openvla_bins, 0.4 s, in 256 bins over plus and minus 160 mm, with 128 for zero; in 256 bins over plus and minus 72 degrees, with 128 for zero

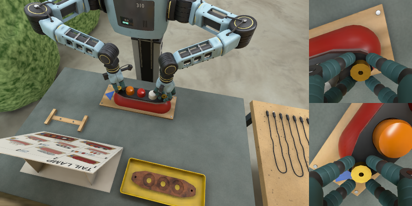R -190 -82 811, -1 53 85, 46 76 -47, 13, tips 18 -15 131, 19 15 131, -19 15 131, -19 -15 131. L 50 -36 787, -1 53 85, 86 44 -27, 13, tips 18 15 131, 19 -14 131, -19 -15 131, -19 15 131. Base. Camera 1570, 1 -53 -85

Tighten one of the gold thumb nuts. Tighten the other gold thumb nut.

128 128 128 128 109 98 31 128 128 128 128 128 128 128 128 128 128 128 128 128 128 127 128 109 98 29 128 128 128 128 128 128 128 128 128 128 128 128 128 128 128
